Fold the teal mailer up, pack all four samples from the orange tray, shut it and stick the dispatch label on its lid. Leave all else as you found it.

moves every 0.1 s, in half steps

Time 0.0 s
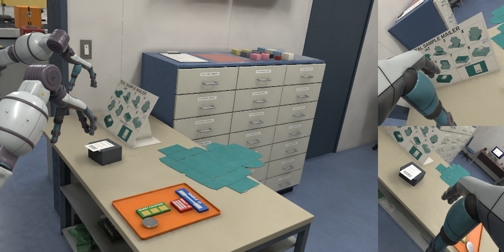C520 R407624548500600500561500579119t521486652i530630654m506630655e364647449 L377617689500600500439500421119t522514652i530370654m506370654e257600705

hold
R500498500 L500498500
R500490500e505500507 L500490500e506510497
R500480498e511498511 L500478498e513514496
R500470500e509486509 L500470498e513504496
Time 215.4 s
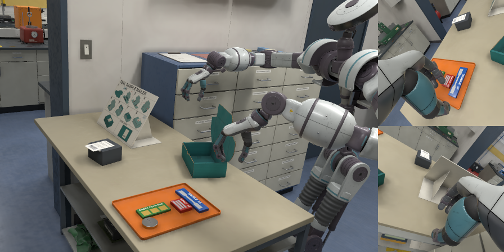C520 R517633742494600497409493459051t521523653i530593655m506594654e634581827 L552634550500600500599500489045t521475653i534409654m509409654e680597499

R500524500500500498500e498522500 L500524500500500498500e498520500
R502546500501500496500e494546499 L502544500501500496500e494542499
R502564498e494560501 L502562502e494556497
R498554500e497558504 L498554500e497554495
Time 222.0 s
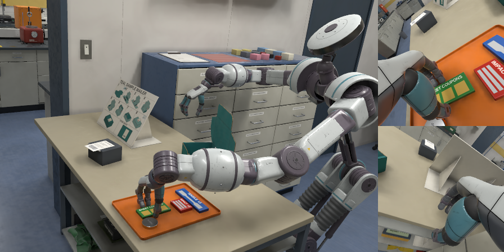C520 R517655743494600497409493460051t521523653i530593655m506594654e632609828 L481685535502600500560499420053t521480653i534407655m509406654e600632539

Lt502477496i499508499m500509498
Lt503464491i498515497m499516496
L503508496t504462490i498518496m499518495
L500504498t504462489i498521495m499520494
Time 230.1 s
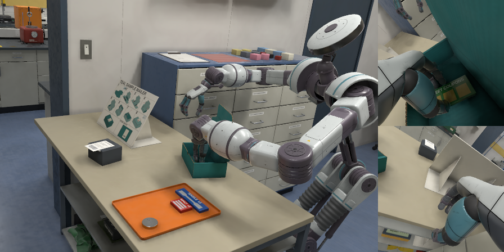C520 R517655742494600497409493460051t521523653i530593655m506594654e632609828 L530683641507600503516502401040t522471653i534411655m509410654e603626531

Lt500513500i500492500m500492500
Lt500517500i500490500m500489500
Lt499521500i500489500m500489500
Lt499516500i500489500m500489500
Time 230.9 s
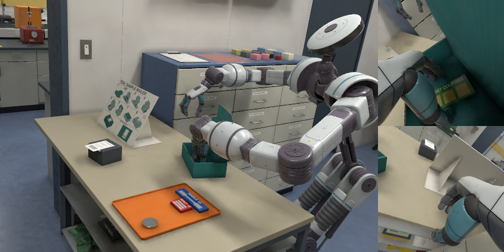C520 R517655742494600497409493460051t521523653i530593655m506594654e632609828 L530684641507600503516502401090t521497653i534386655m509385654e604626531

Li499500500m500500501
Lm500502500
Li500501500
L500496500t500500501
L500492500m500501500
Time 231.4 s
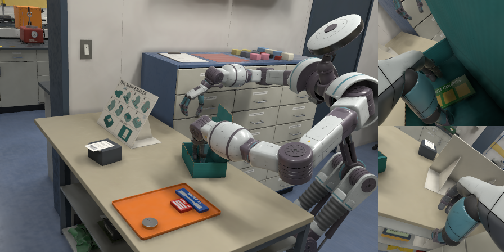C520 R517655742494600497409493460051t521523653i530593655m506594654e632609828 L530684641507600503516502401091t521498653i534386655m509386654e604626531

L500476500
L500456500
L498434500
L496420499e489460494
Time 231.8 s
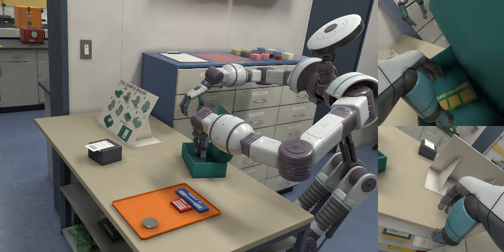C520 R517655742494600497409493460051t521523653i530593655m506594654e632609828 L530675641507600503516502401091t521498654i534386655m509386655e603623530

L492420499e486456496
L486430498
L470444496
L444450494
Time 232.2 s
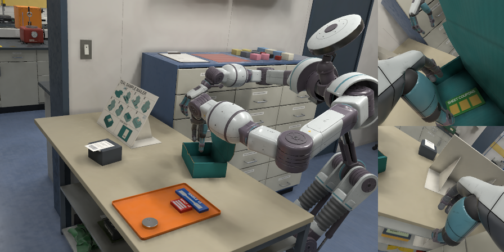C520 R517655742494600497409493460051t521523653i530593655m506594654e632609828 L525658640507600503516502401091t521498654i534386655m509386655e600615531

L431462486
L431476476
L444486454500498502500e491484505
L464494424498492502500e515484478
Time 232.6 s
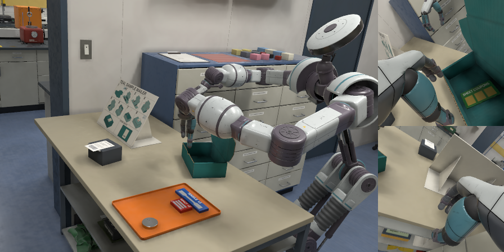C520 R517656743494600497409493460051t521523653i530593655m506594654e632609828 L511653633507600503517502402091t521497654i534386655m509386655e595612535

L482500399498486502500e539492455
L496502382500482502500e555494439
L503504375500480502500e566494432
L505504374498478502500e570492435
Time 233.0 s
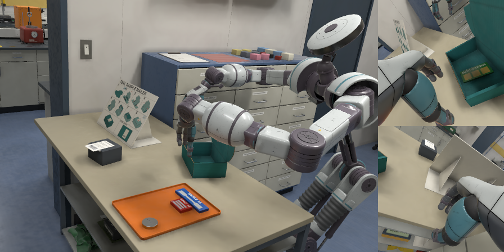C520 R517655742494600497409493460051t521523653i530593655m506594654e633609828 L511654607505600504531502405091t521497654i534386655m509386655e606611523

L505504378498480502500e567492443
L500506381498482502500e559492452
L498512385498482502500e554496461
L495516388498482502500e549498466
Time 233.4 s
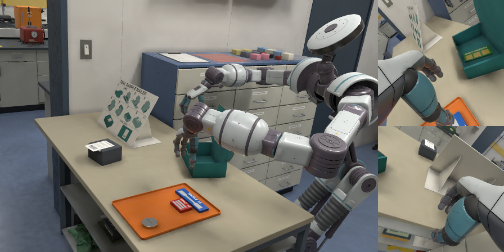C520 R517655742494600497409493460051t521523653i530593655m506594654e633609828 L511656582503600503544501410091t521497654i534386655m509386655e619609513

L495524390498484502500e544500472
L495532390498484502500e540502475
L494530396498484502500e537502479
L497534405498486502500e530504484
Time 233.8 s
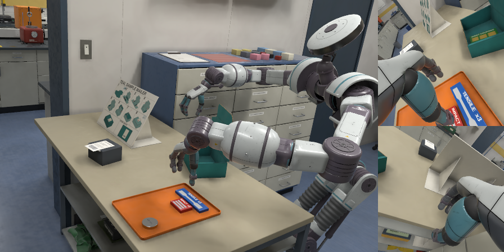C520 R517655742494600497409493460051t521523653i530593655m506594654e633609828 L510662558502600502554501416091t521497654i534386655m509386655e628610507

L497530421498488502500
L496522441498490502500
L499516465498494500500
L500508486
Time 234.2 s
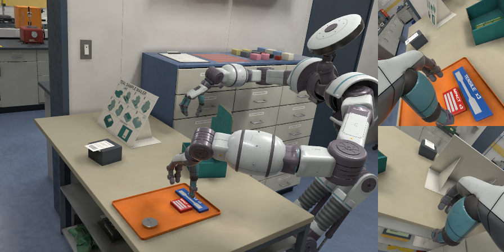C520 R517655742494600497409493460051t521523653i530593655m506594654e633609828 L510667547502600502559501419091t521497654i534386655m509386655e632611506

hold
hold
L502524500
L504548499
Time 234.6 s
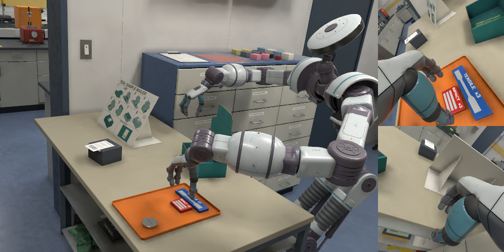C520 R517655742494600497409493460051t521523653i530593655m506594654e633609828 L510670547501600501559500419091t521497654i534386655m509386655e632611506

L504560499
L502556500e502516502
L500548500e499512504
L500540500e499512504
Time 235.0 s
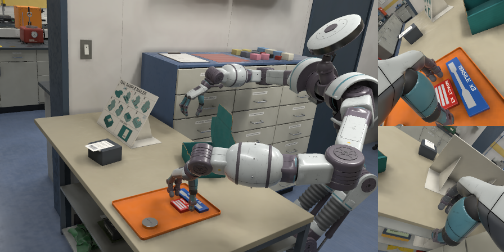C520 R517655742494600497409493460051t521523653i530593655m506594654e632609828 L510681547502600502559500419091t521497654i534386655m509386655e632616507

L500532500
L502532500
L500518500
L500512500
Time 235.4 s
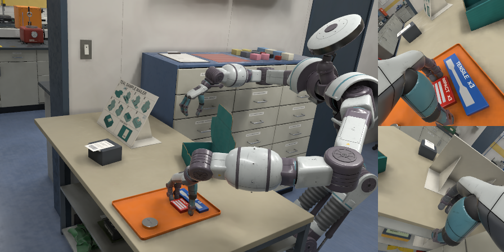C520 R518655742494600497409493460051t521523653i530593655m506594654e632609828 L510685547501600502559501419090t521497654i534386655m509387654e632618507

hold
Lm500499501
Li500501500m500502501
Lt500497500i500504500m500505501
hold
Li500505500m500505500
Lt500496500i500505500
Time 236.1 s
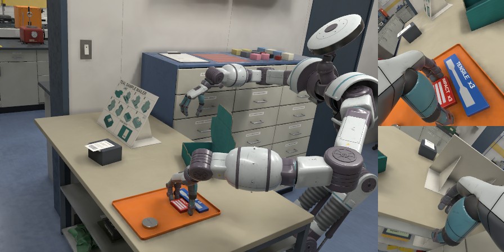C520 R518655743494600497409493460051t521523653i530593655m506594654e633609828 L510685548500600502559501419088t521497653i534390655m509388654e632618507

Li500505500m500505500
Lt500496500i500499500m500505501
Lt500495500i500498500
hold
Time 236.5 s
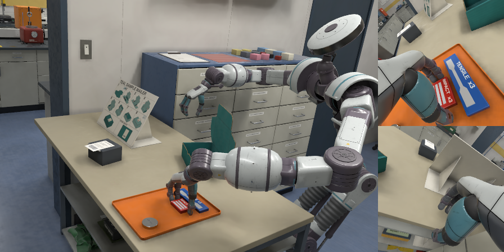C520 R518655742494600497409493460051t521523653i530593655m506594654e632609828 L510685548500600502559501419083t521494653i534392655m510391654e632618507

Lt500495500m499505500
Lt500495500
Lm500505500
Lt500495500m500505500
Lt500495500m500500501
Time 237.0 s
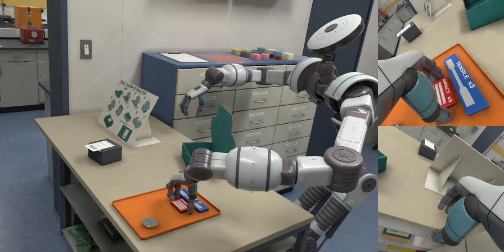C520 R517655742494600497409493460051t521523653i530593655m506594654e632609828 L510685547501600502559501419078t521491653i534392655m509393654e632618507

Lt500495500
Lt500495500m500499500
Lt500495500
Lt500495500
Lt501495500
hold
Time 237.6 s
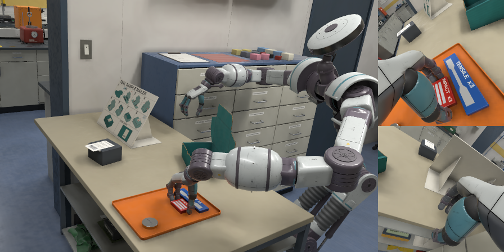C520 R518655742494600497409493460051t521523653i530593655m506594654e632609828 L510685547501600501559500419075t521488653i534392655m509392654e632618507

hold
Lt500495500
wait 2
Lt500499500
Lt501485499i499507500m500507500
Lt502470496i499515500m500514499
Lt503460492i499519498m499520497
L500510500
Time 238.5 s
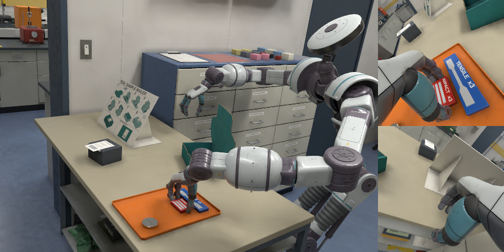C520 R518655742494600497409493460051t521523653i530593655m506594654e633609828 L510685547501600501559500419070t521484653i534395655m509394654e632618507

L500506500t503460492i499520498m499521497
L500496500t503460491
L500476500
L500452500
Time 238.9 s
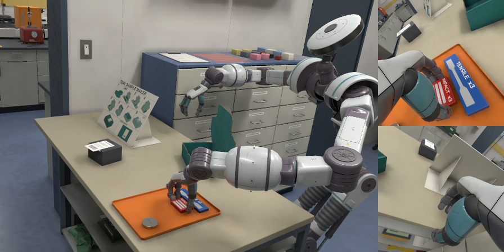C520 R517656742494600497409494460051t521523653i530593655m506594654e632609828 L510684547502600501559500419069t521484653i534395655m509394654e632617507

L502428500
L501420504e501468492
L503426523500506500500e495470495
L504438547502510498500e486478502
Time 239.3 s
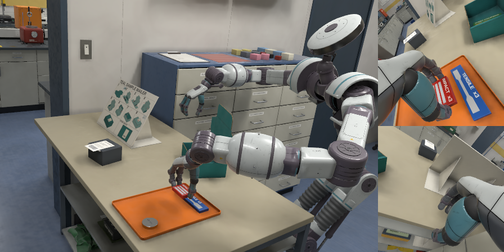C520 R517655742494600497409493460051t521523653i530593655m506594654e632609828 L511668549501600501558501419069t521484653i534395655m509394654e632611506

L505448579502516498500e474488511
L506448606502520498500e465490517
L510458620500524498500e454494524
L509466626500526498500e447498531
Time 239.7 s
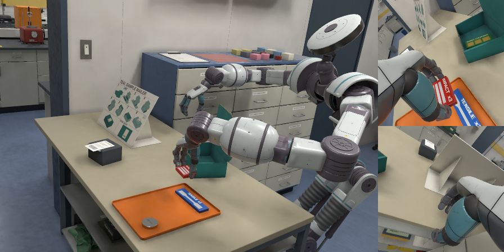C520 R517655742494600497409494460051t521523653i530593655m506594654e632609828 L512657570502600502546501411068t521484653i534395655m509394654e625609509

L509476626503526496500e444502537
L509484624503524496500e444506541
L507496622503524496500e441510546
L502498619502526498500e438510552
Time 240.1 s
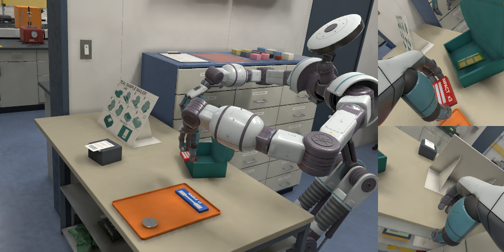C520 R517655742494600497409494460051t521523653i530593655m506594654e632609828 L514654597505600502528501404068t521484653i534395655m509394654e613610517

L498500617502526498500e435510558
L498500617502526498500e435510564
L502502617502524498500e436510566
L509500612502522498500e445508563
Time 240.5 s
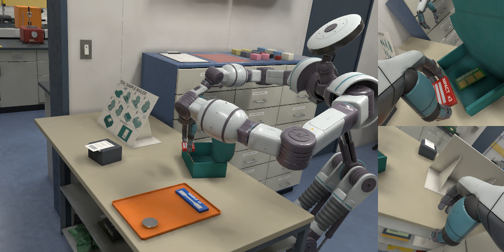C520 R517655742494600497409494460051t521523653i530593655m506594654e632609828 L513654622506600502509502400068t521484653i534395655m509394654e599612530

L525506598500516498500e461508547
L539506580500510500500e483508524
L559518553e506516497
L573524528e526518475
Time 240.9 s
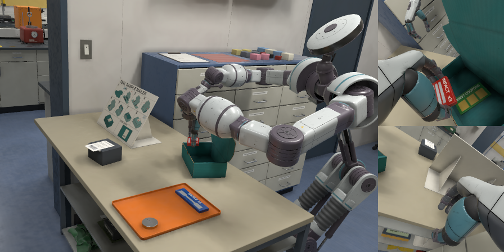C520 R517656743494600497409494460051t521523653i530593655m506594654e632609828 L521656640507600501501501400068t521484653i534395655m509394654e594614536

L567524509e530516470
L550516501e526512475
L526510500e516508486
Le507504495
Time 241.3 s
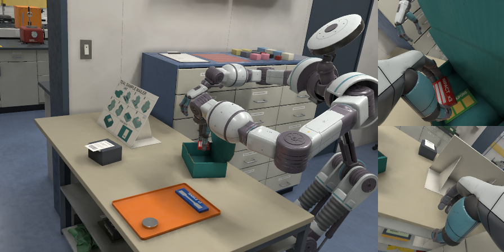C520 R517655742494600497409493460051t521523653i530593655m506594654e633609828 L532660642507600502501502400068t521484653i534395655m509394654e599616532

L500500500
hold
L500502498
L502518498
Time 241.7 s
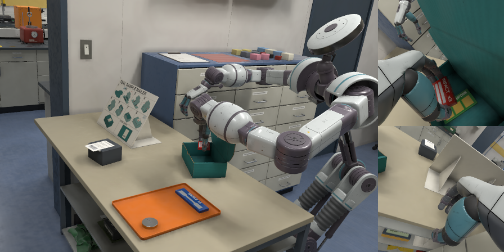C520 R517656742494600497409493460051t521523653i530593655m506594654e633609828 L532660642507600502501502400068t521484653i534395655m509394654e599617532

L504538501
L506552503
L506556503e508522501
L504554501e506520501
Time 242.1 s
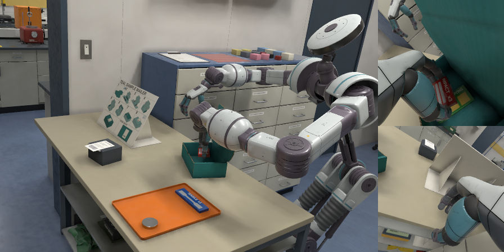C520 R517655742494600497409493460051t521523653i530593655m506594654e633609828 L533671642507600502501502400068t521484653i534395655m509394654e601621532

L504550501e506520501
L502540500
L500526500
L500524500
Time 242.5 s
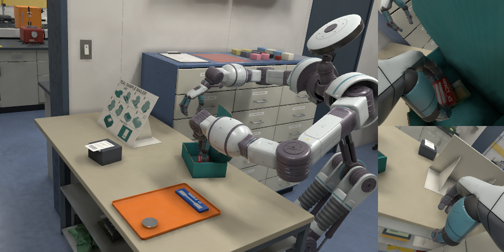C520 R517655742494600497409493460051t521523653i530593655m506594654e632609828 L533679642507600502501502400068t521484653i534395655m509394654e602625532

L500524500
hold
L500502500
hold
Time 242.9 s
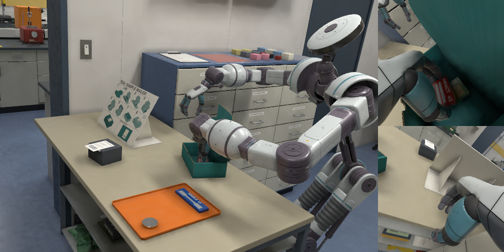C520 R517655742494600497409493460051t521523653i530593655m506594654e632609828 L534682642507600502501502400068t521483653i534395655m509394654e602626533

hold
L500502500t501470494i499515499m500516497
Lt500490499i500505500m500506499
Lt500501500i500499500m500500501
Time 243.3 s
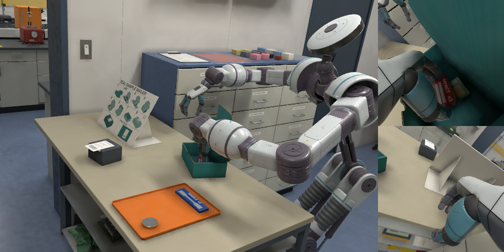C520 R517655742494600497409493460051t521523653i530593655m506594654e632609828 L534682642507600502501502400069t521484653i534395655m509394654e602627533

Lm500499500
Li500499500
Lt500499500i500499500m500499500
Lt500502500i500497500m500497500
Lt500507500i500493500m500493500
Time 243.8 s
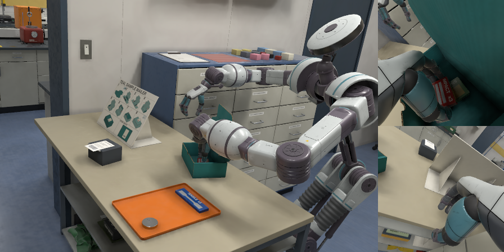C520 R517655742494600497409493460051t521523653i530593655m506594654e632609828 L534683642507600502501502400075t521487653i534392655m509391655e602627533

Lt500512500i500492500m500492500
Lt500508500i500496500m500496500
Lt500503500i499500500
Lt500499500i500502500m500502500
L500498500i500503500m500503500
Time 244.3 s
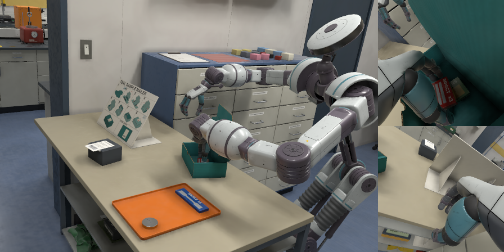C520 R517655742494600497409493460051t521523653i530593655m506594654e632609828 L534683642507600502501502400090t521496653i534386655m509385654e602627533

L500494500i500503500m500503500
L498486500m500503500
L498466500
L498444500
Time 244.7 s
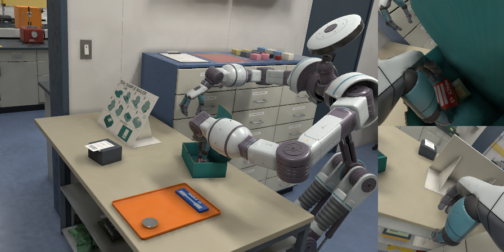C520 R517655742494600497409493460051t521523653i530593655m506594654e632609828 L533679642507600502501502400086t521495653i534389655m509389654e602625532

L498426498e491462495
L496420497e489458494
L486426498e486464502
L476444499e483474510
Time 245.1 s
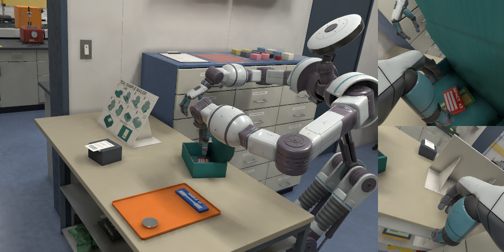C520 R517655742494600497409493460051t521523653i530593655m506594654e632609828 L532663641507600502501502400086t521495653i534389655m509389654e600618532

L450452495e473476520
L431460488e468478528
L430472478e474482525
L442482464500494500500
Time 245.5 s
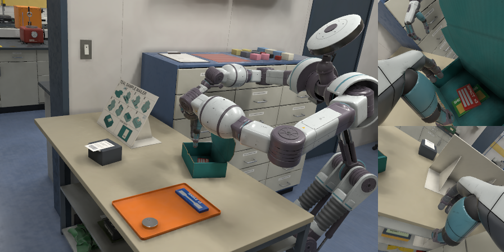C520 R517655742494600497409493460051t521523653i530593655m506594654e632609828 L519654639507600502501502400086t521495653i534389655m509389654e594613536

L464494438498472500500
L482500415498450502500
L499500403498430502500e581484410
L510502402498418502500e594474404
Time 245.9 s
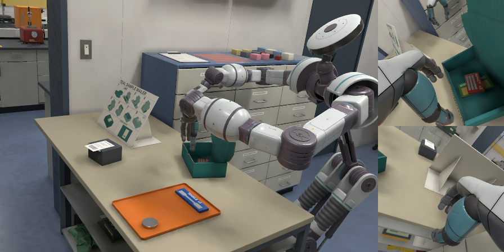C520 R517656742494600497409493460051t521523653i530593655m506594654e633609828 L514654623507600503534500406086t521495653i534389655m509389654e604611525

L515502405497414504500
L517504407497414504500
L513504403498414502500
L510508396498414502500
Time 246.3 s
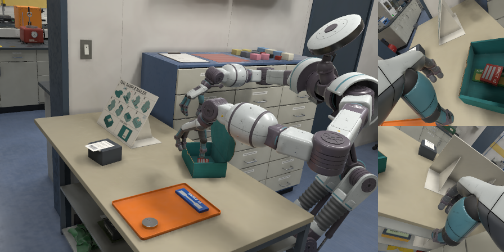C520 R517655742494600497409493460051t521523653i530593655m506594654e633609828 L517654602504600504583499445086t521495653i534389655m509389654e623606510

L507514392496416501500
L505522392496416501500e550494473
L505530394496416501500e537498481
L504534396496416501500
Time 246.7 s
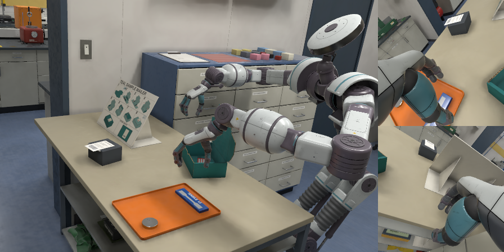C520 R517655742494600497409493460051t521523653i530593655m506594654e633609828 L518659579501600505600499505086t521495653i534389655m509389654e634605503

L503536407494424501500
L501532419494434501500
L502528440496448501500
L504520460496464501500
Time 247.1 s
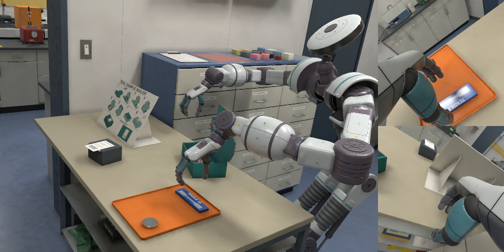C520 R517655742494600497409493460051t521523653i530593655m506594654e632609828 L519665561499600503586500552086t521495653i534389655m509389654e636608503

L503510480496480499500
Le492492503
hold
hold
